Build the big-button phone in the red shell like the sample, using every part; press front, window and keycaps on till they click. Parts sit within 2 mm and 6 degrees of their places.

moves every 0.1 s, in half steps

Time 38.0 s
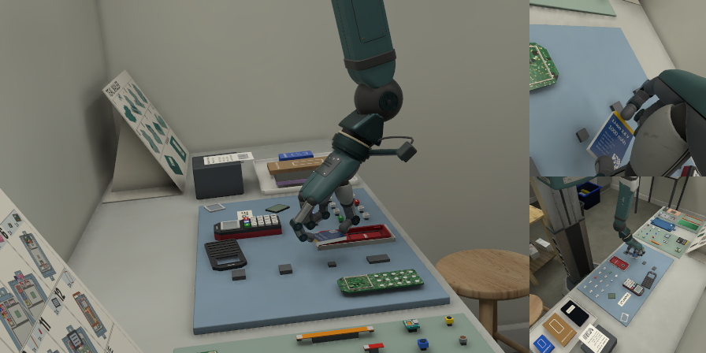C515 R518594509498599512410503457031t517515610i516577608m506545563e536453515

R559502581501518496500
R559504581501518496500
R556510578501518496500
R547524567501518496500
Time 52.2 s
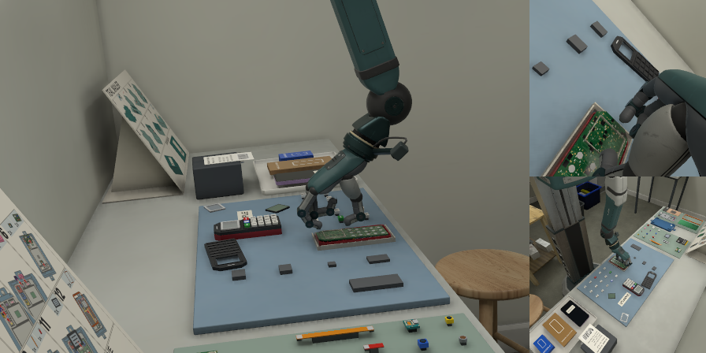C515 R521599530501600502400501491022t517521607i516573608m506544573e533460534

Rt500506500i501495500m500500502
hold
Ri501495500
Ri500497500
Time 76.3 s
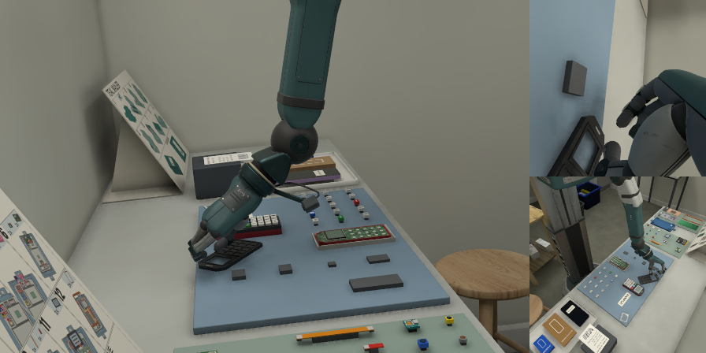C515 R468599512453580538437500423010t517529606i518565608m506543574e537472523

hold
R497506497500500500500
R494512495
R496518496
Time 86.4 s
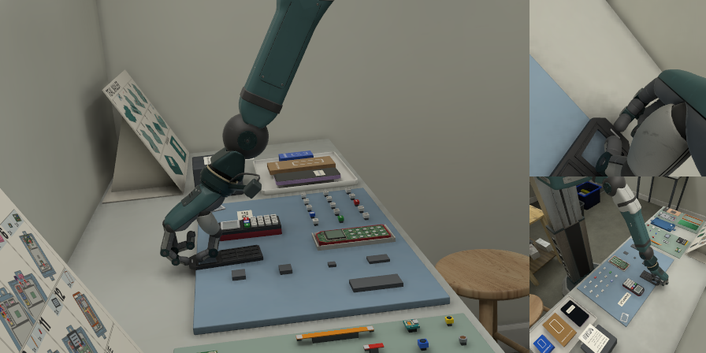C515 R460606519499600505402500482003t519533606i518559608m507544568e538481531

hold
R501500501m500500501
R500496500
R500486500
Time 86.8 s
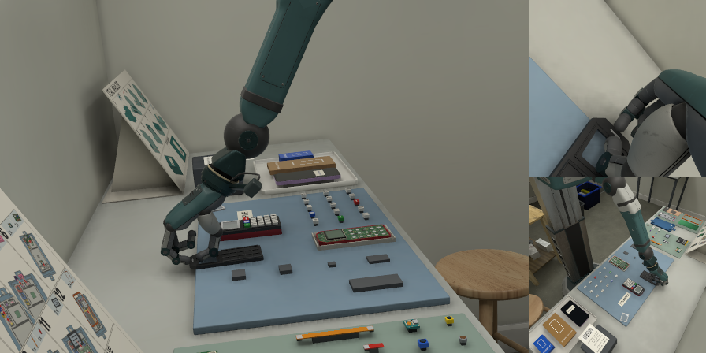C515 R460605519499600505402500483003t518533606i518559608m507544568e538480531

R504476501500500500500
R520464505
R537454507
R557460511
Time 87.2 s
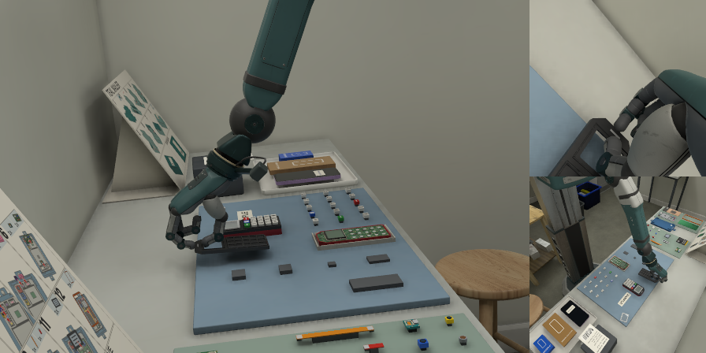C515 R463599520499600505402500483003t518533606i518559608m507544569e534468531

R577474516
R589488518499502499500
R593498520
R597500521500502497500
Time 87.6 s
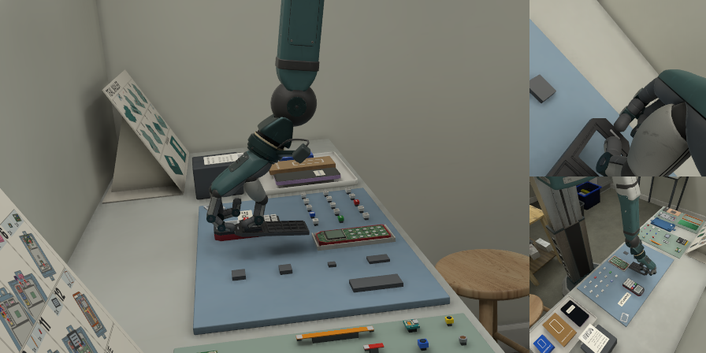C515 R481594523498600505401499484003t518533606i518559608m507544569e533456532

R597500521
R597502521500502500500
R594502521500502500500
R586508519
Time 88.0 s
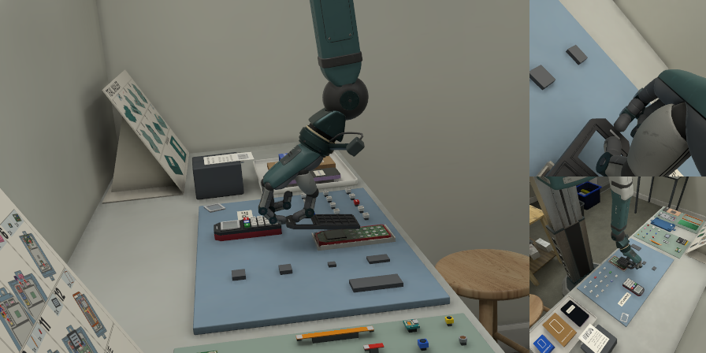C515 R505594528499600505401499486003t518533607i518558608m507544569e532454533

R570516515500502497500
R544522511499502499500
R522524506
R507516501500500500500
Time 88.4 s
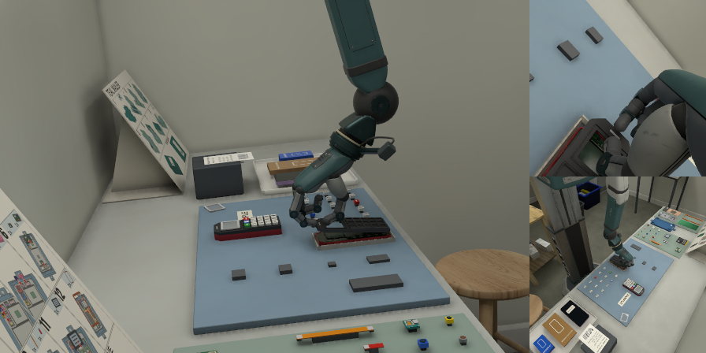C515 R515598530499600505401500487003t518533607i518558608m507544569e533458534

hold
hold
hold
R499504501503498500500
R497508503504494501500
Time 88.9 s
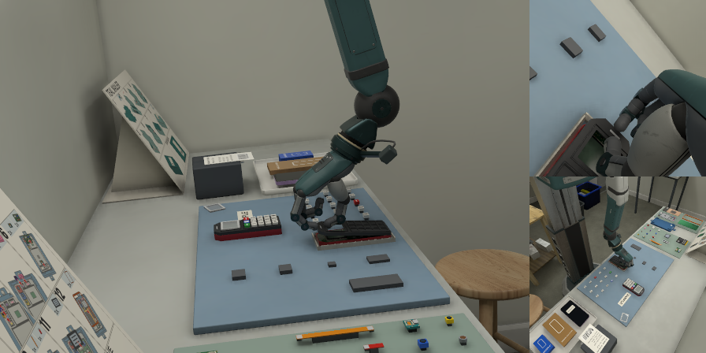C515 R516599530499600505401500487003t518533607i518558608m507544569e533459534

R497510503504494501500
R497510503503496500500
R499506501503498500500
hold
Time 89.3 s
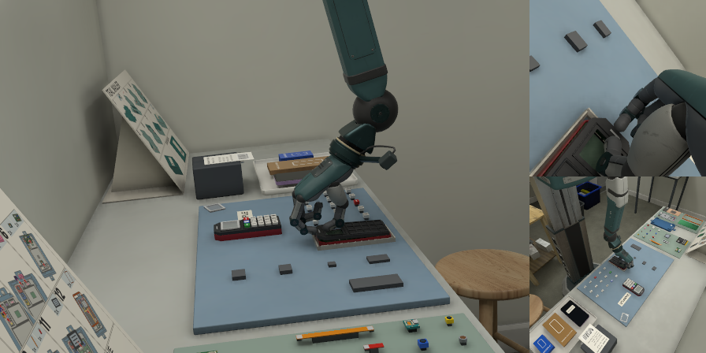C515 R515601531499600508401500483003t518533606i518559608m507544569e533461535

hold
hold
hold
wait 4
Rt498502499i501496499
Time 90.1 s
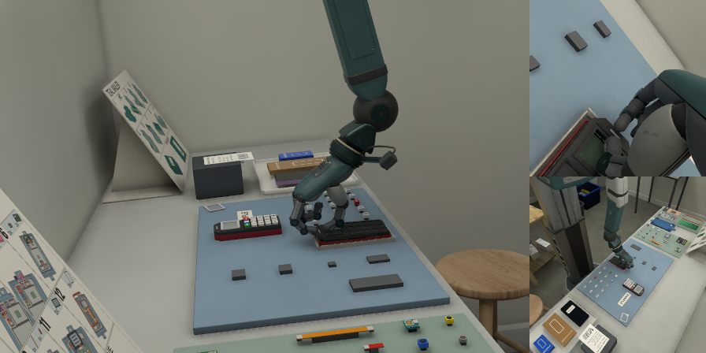C515 R515601531499600508401500483003t518533606i518559608m507544569e533461535

Rt499501499i500498499
Rt500499500i500501500
Rt501497500i500503499
Ri500502500
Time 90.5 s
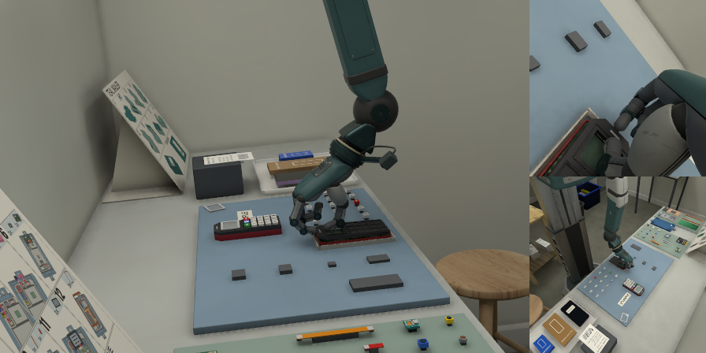C515 R515601531499600508401500483004t518532606i518559608m507544569e533461535

hold
hold
R500494500
R500486500
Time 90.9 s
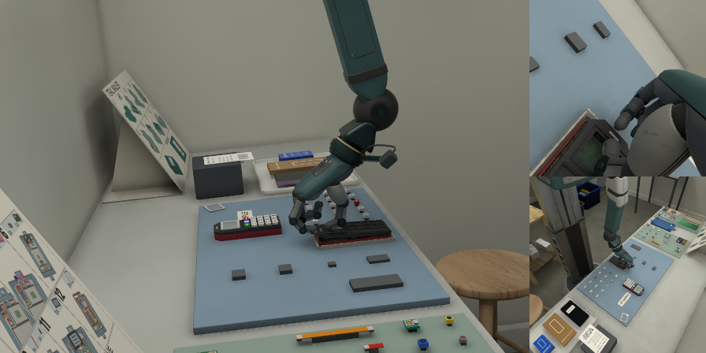C515 R515600531499600508401500483007t519530606i518561608m507544569e533461535

R500482500
R500482500
R500488500t500501500
Rt499501500
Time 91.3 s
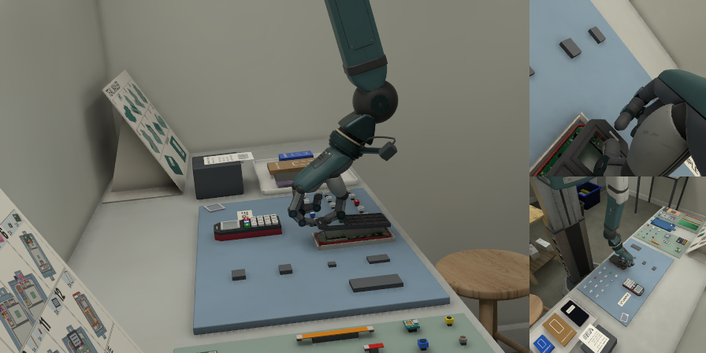C515 R515597531499600508401500483007t519531606i518561608m507544569e532457535

hold
hold
hold
hold
R500506500499502499500t500499500
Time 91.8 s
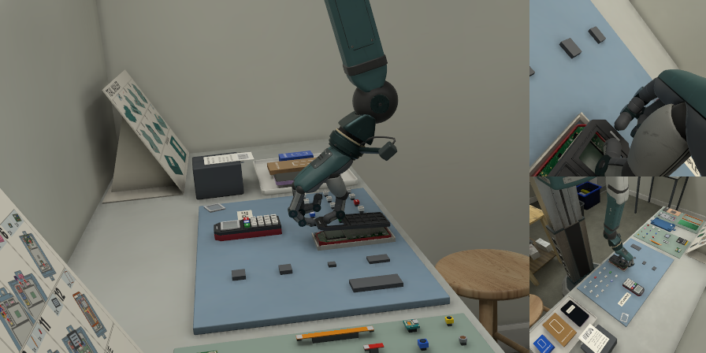C515 R515597531499600508401500483006t518531606i518561608m507544569e532457535

R499514499498502496500
R499516499498504496500
R500514497497504497500
R500508497499502499500t501500500
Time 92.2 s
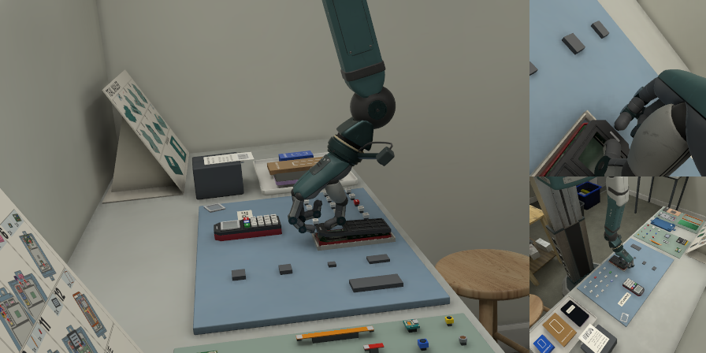C515 R515600530501600507401502485007t518530606i518561608m507544569e533460534

hold
hold
hold
R499504501
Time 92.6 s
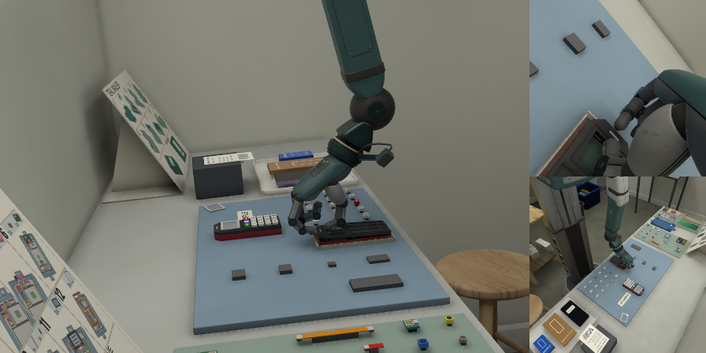C515 R515601530502600506401502485007t519530606i518561608m507544569e533460534

R499506501
R501508501
R501508501t500501500i500501500m500500502
Rt499501500m500500504
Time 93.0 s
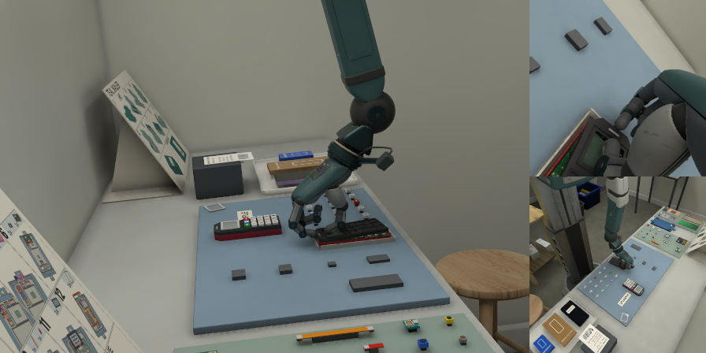C515 R515602530502600506401503485007t519530606i518561608m507544569e533462535

hold
Rt499501500
hold
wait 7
Rt500496500i499504499
